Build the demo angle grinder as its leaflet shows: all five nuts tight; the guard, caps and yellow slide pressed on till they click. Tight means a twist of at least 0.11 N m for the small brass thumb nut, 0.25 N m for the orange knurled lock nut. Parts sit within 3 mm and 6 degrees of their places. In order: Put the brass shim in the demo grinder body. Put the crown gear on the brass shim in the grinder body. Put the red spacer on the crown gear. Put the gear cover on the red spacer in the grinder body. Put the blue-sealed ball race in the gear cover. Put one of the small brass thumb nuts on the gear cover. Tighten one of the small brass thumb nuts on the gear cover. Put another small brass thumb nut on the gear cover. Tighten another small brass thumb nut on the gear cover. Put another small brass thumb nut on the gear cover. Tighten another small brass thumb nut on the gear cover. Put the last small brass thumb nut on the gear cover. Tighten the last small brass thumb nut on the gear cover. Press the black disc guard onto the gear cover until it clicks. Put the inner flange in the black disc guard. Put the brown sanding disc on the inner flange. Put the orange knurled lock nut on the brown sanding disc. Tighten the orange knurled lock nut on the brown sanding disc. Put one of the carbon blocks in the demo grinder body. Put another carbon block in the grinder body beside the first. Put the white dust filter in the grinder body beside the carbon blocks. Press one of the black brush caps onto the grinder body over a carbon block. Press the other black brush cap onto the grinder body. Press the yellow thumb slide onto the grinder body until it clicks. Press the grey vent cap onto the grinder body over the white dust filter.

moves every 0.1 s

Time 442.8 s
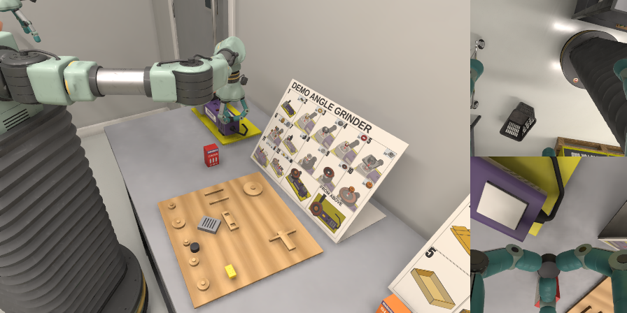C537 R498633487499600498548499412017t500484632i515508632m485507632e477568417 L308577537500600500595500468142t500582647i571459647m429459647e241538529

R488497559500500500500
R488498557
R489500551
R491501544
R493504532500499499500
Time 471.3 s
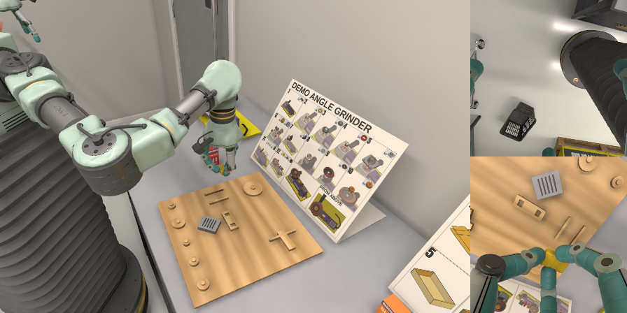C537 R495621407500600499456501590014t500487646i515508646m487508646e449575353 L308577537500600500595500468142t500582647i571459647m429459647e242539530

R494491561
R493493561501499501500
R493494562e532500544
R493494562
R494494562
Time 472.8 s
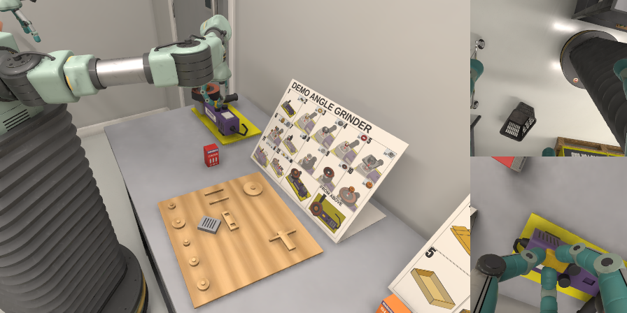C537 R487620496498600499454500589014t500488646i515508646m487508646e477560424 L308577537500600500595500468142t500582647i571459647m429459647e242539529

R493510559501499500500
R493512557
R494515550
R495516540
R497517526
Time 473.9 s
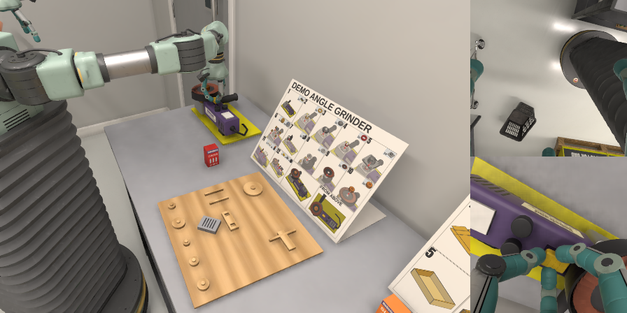C537 R484631523498600500453499588014t500488646i515509646m487508646e470564454 L308577537500600500595500468142t500582647i571459647m429459647e241538529

R499501498500500499500
R499504497500501498500
R499505497
R499503498
R499502499
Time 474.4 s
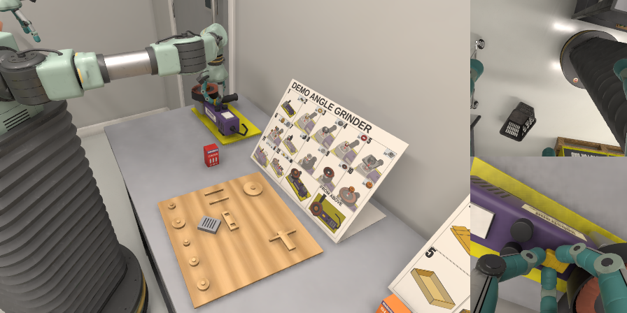C537 R484633522500600500454500589014t500488646i515509646m487508646e470565453 L308577537500600500595500468142t500582647i571459647m429459647e241539529

R499502499
R499502500t500513493i477491487m523492487
R499502499
hold
hold
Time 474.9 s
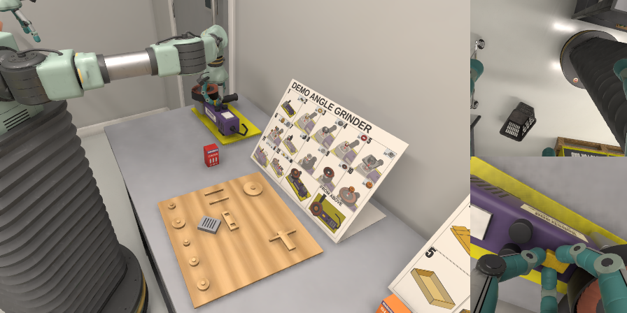C537 R484634522500600500454500589014t500488645i515509646m487508646e470565453 L308577537500600500595500468142t500582647i571459647m429459647e241539529

R499502499
R499505499
R499506499
R499508499
hold
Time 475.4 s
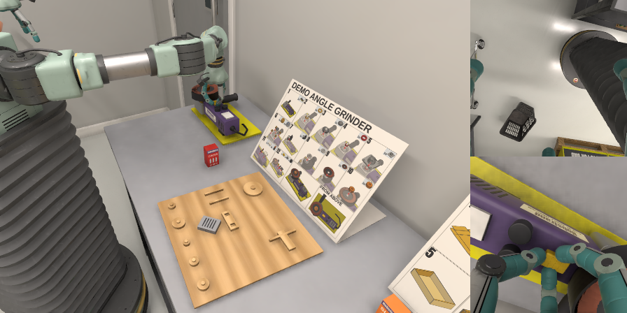C537 R484635522500600501454499589014t500488645i515509646m487508646e470566453 L308577537500600500595500468142t500582647i571459647m429459647e241539529

hold
R499504499
R499501499
R498499499
R498497499
hold
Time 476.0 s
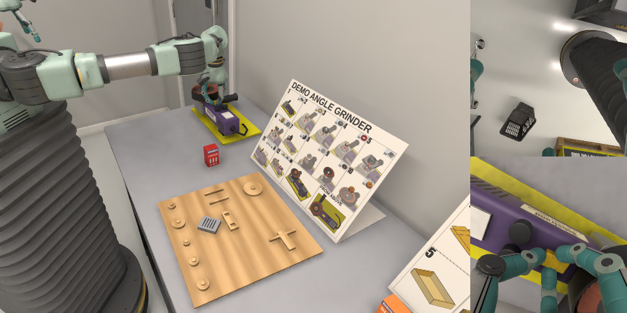C537 R484635522500600500454500589014t500488645i515509646m487508646e470566454 L308577537500600500595500468142t500582647i571459647m429459647e242539529

hold
Rt500512493i476491486
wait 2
Rt500506497i487495494m512496494
Rt500501500i499500500m501500500
Rt500499500i501501500m499501500
Rt500498500i502501500m498501500
R499498499t500497499i503502499m498502499
Rt500490500i507504500m494504500
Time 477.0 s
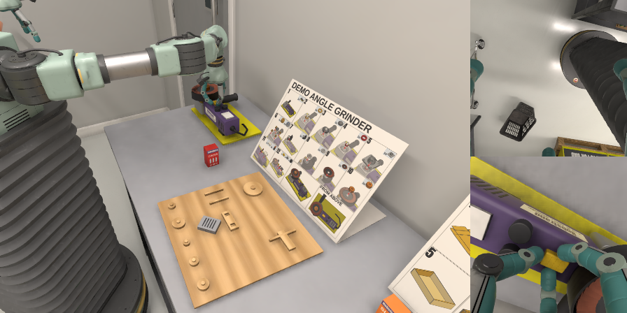C537 R484634522500600500454500589020t500485646i517510646m483509646e470565453 L308577537500600500595500468142t500582647i571459647m429459647e241539529

Rm494504500
Rt500493501i503502501
Rm498501500
hold
R499490499t500499500
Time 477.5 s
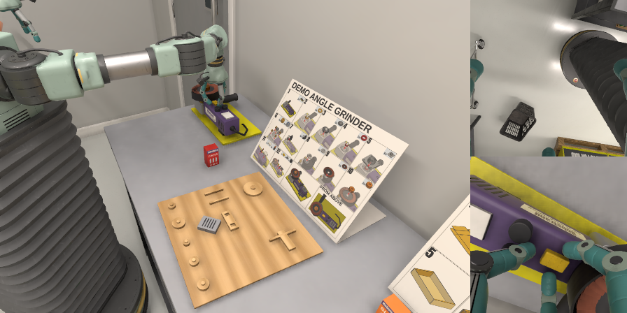C537 R484634522500600500454500589034t500475647i522513647m478513647e470565453 L308577537500600500595500468142t500582647i571459647m429459647e241539529

R499475499
R499466489500498499500t500491500i507504500m493504500
R499469471500495499500t500486500i512506500m488506500
R499480452500493500500i511506500
R500490441500491501500
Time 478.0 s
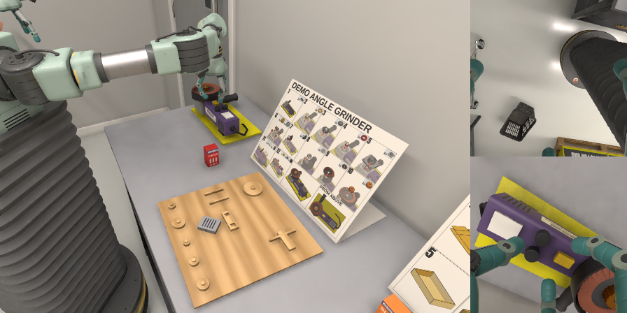C537 R484623511500600500448500586059t500462647i532519647m468518647e473560443 L308577537500600500595500468142t500582647i571459647m429459647e241538529

R500498437500490501500
R500502437500490500500m499501500
R499503437500490500500
R499503437499490500500
R499504437499491500500
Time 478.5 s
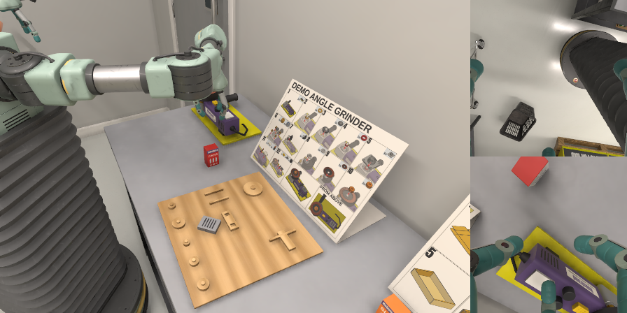C537 R485624481500600500435500576062t500461646i534520647m466519647e477563413 L308577537500600500595500468142t500582647i571459647m429459647e241539529

R499505437499491500500
R499505437500490500500
R499506437500490501500
R499507437500490500500e480516445
R499508438499491500500e478516448
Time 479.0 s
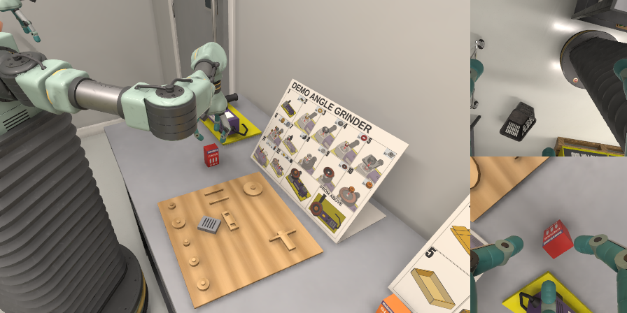C537 R485628454500600501425500566062t500461646i534520647m466519647e471569385 L308577537500600500595500468142t500582647i571459647m429459647e242539529

R499508439499490500500e475516451
R499509438499490500500
R499509438500490500500
R499511438500491500500
R500512438499491500500e466503460
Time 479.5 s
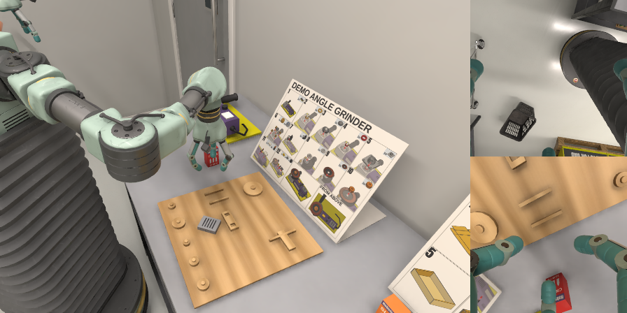C537 R485633423500600501415500552062t500461646i534520647m466519647e456574361 L308577537500600500595500468142t500582647i571459647m429459647e242539530

R500513439499490500500
R500515440499490500500
R499517441500490500500
R499520446500491500500e468503475
R499521454500492500500
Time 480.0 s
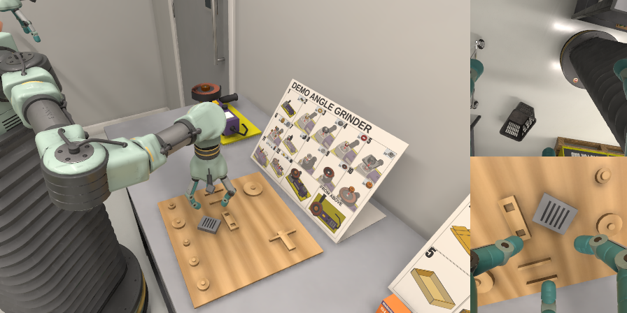C537 R486642396500600500407500538062t500461646i534520647m466519647e440575345 L308577537500600500595500468142t500582647i571459647m429459647e242539530

R499521466500494499500
R499518479500496499500
R499514489500497500500
hold
hold
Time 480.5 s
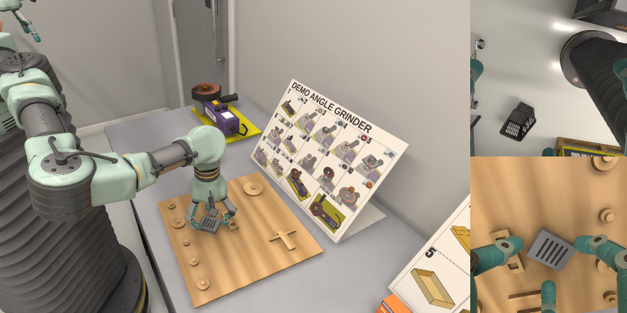C537 R486649388499600500405499532062t500461646i534520647m466519647e434577342 L308577537500600500595500468142t500582647i571459647m429459647e242539530

hold
hold
R499503499
R498507499500501499500
R499510500
R499509500
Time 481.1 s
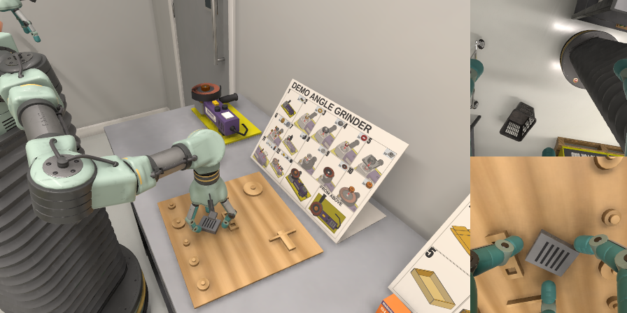C537 R486652388500600500406500533062t500461646i534520647m466519647e434578342 L308577537500600500595500468142t500582647i571459647m429459647e242539530

R499507500
R499504500
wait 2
R498499499
Rt500505500i495497500m504498500
hold
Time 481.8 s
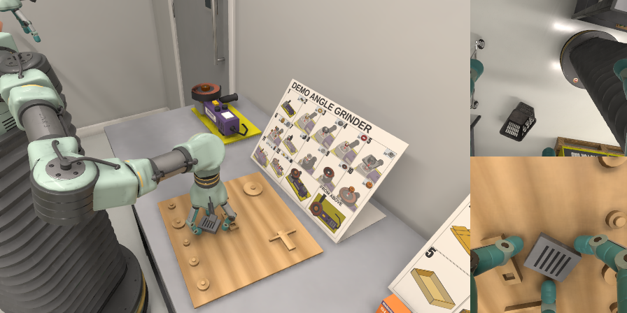C537 R486654388500600500406500533060t500462646i533519647m467519647e434580342 L308577537500600500595500468142t500582647i571459647m429459647e242539530

Rt500505500i495497500m504498500
Rt500505500i495497500m504497500
Rt500505500i495497500m504497500
Rt500505500i495497500m504498500
Rt500505500i499500500m500501500
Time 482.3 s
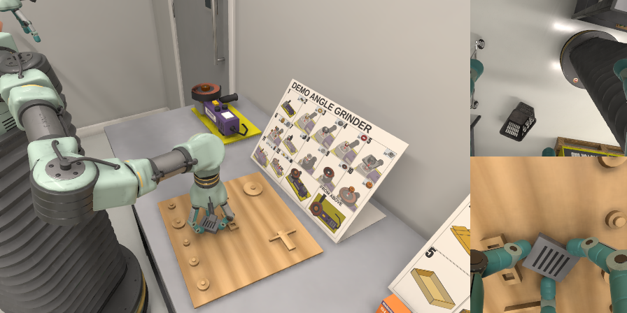C537 R486654388500600500406500533046t500470647i527515647m472516647e434580342 L308577537500600500595500468142t500582647i571459647m429459647e242539530

Rt500502499i495498498m504498498
Rt500508497i487493495m513493495
Rt500513495i479488491m521488492
R499497499t500515494i478488490m522488491
R499494499
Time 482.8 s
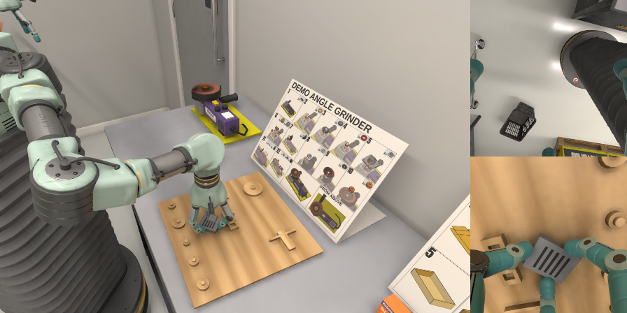C537 R486654388500600500406500533041t500473646i525513646m473514646e434580342 L308577537500600500595500468142t500582647i571459647m429459647e242539530

R499490500i478490490m521490491e501497500
R499487500e501496500
R499485500e501495500
R499484499e500493499
R499486499e501494500
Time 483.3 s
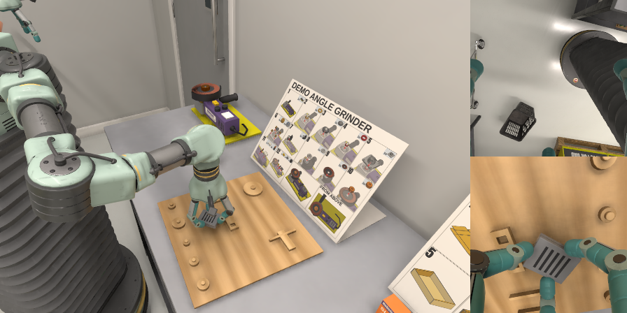C537 R486648388500600500406500533041t500473646i525513646m473514646e434577341 L308577537500600500595500468142t500582647i571459647m429459647e242539530

hold
hold
hold
R500490507500502500500
R500481516500504500500i478491490m522491491
R502476532500507500500
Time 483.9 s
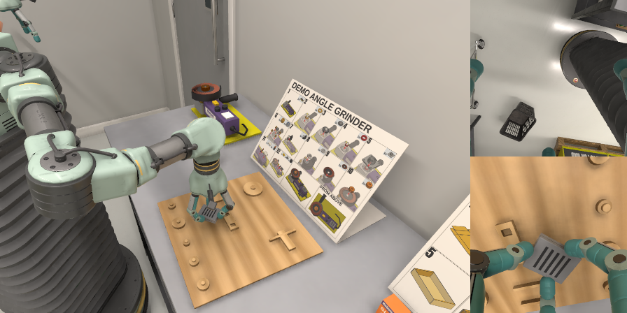C537 R486644391500600500406500535041t500473646i525513646m473514646e436575342 L308577537500600500595500468142t500582647i571459647m429459647e242539530

R503478544500509500500e529498521
R504480553500510500500e536501529
R504483556500510500500e537502532
R504485557500510500500e538500536
R504487557500511500500e537501539
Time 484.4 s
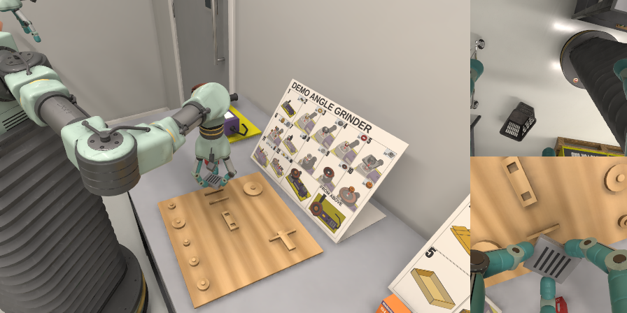C537 R488636415500600500413500549041t500473645i525513646m473514646e451575355 L308577537500600500595500468142t500582647i571459647m429459647e242539530

R504488557500511500500i477492490
R504489557500511500500
R504490558501510500500
R504491558501510500500
R504492558501510500500
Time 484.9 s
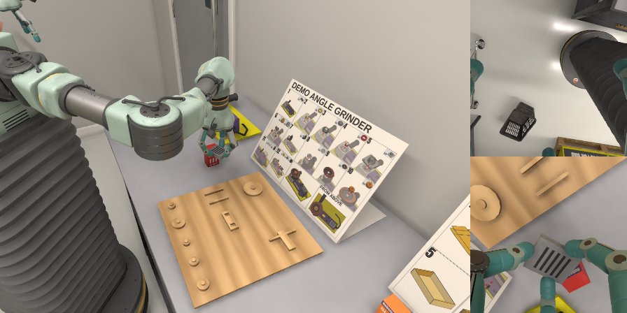C537 R491632442500600500423500564041t500474645i525514646m473514646e466572376 L308577537500600500595500468142t500582647i571459647m429459647e242539530

R504493558500511500500
R504493558500511499500
R504494558500510499500
R504495557501510499500t500512495m523492491
R504496557501510500500
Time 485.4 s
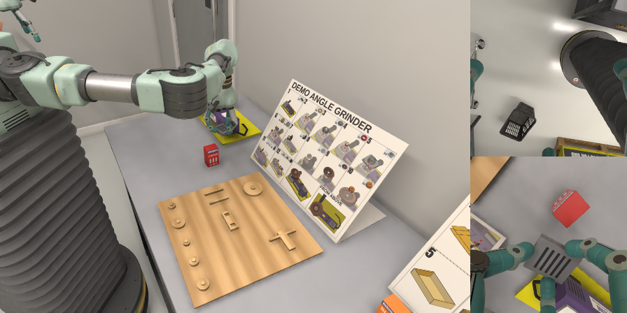C537 R493629470500600499435501576041t500474645i525514646m473514646e476565402 L308577537500600500595500468142t500582647i571459647m429459647e242539530

R504497557501510500500e505486560
R503498556500510500500
R504498550501509499500
R502501541501508499500
R502504530501506499500i476492490
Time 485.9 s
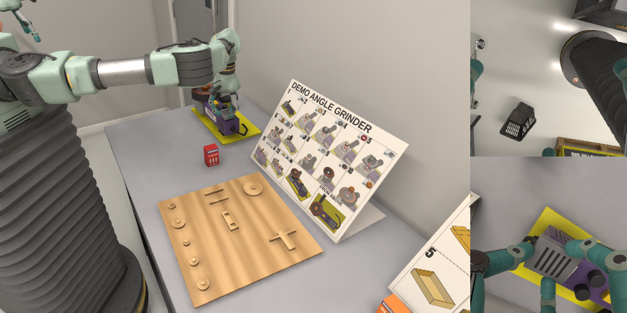C537 R495630495500600500448500585041t500474645i525514646m473515646e477561427 L308577537500600500595500468142t500582647i571459647m429459647e242539529

R500505520500504500500
R500503510500502500500
hold
hold
R499498499501500499500
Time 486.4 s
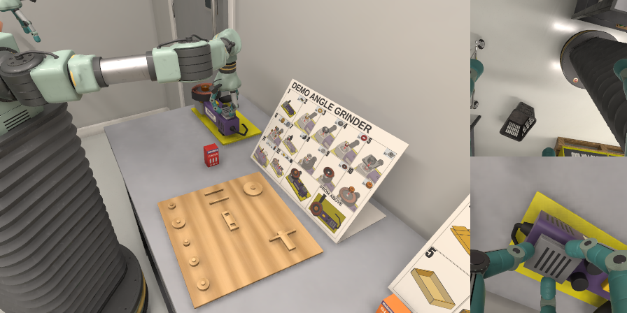C537 R496631501500600499451500587041t500474645i525514646m473515646e476562433 L308577537500600500595500468142t500582647i571459647m429459647e241539529

hold
hold
R498500499
R498502498500501500500
R499503498
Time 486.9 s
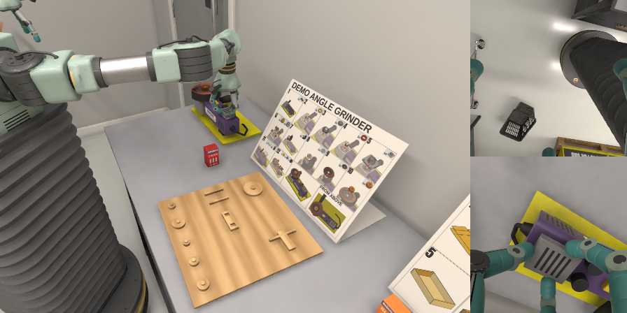C537 R496632500500600500451500587041t500474645i525514646m473515646e476562433 L308577537500600500595500468142t500582647i571459647m429459647e241539529

R499502498
R499502499t500511497i476493490m523493491
R499502499
hold
hold
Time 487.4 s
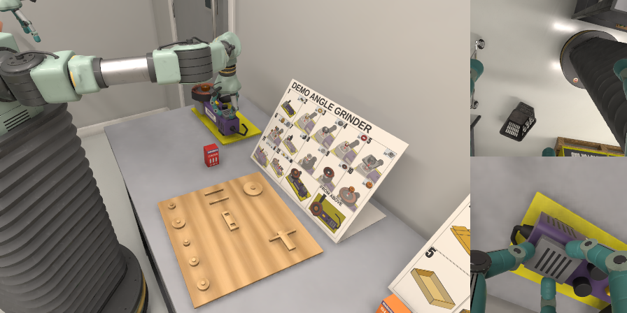C537 R496634500500600500452500588041t500475646i525515646m473515646e476563433 L308577537500600500595500468142t500582647i571459647m429459647e242539529

R498499499
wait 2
R498502499
R498504499
R498506498
R499507498
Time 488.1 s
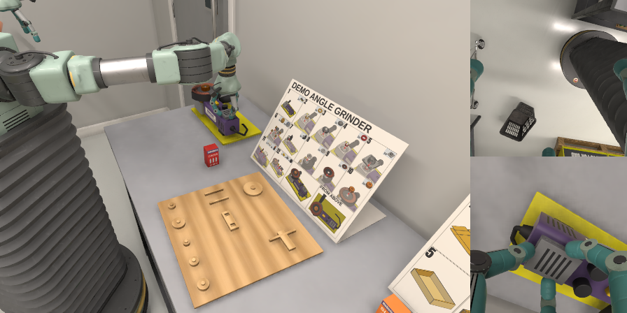C537 R496634500501600500452500588041t500475646i524515646m472515646e476563433 L308577537500600500595500468142t500582647i571459647m429459647e242539529

R499507499t500509496m525493491
hold
R498503499
R498500498
R498498498
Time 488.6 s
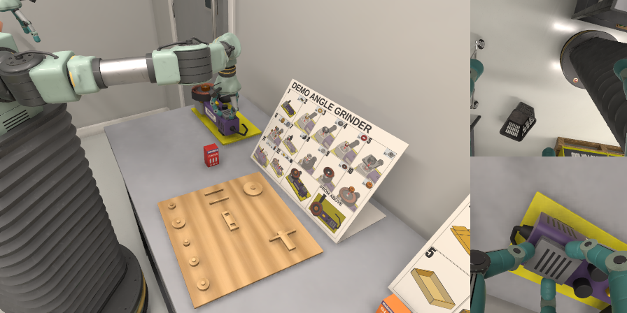C537 R496634500501600501452500588041t500475645i524515646m472516646e476563433 L308577537500600500595500468142t500582647i571459647m429459647e242539529

R498496499
hold
hold
R498497499500499500500
Ri476491489m525494490
hold
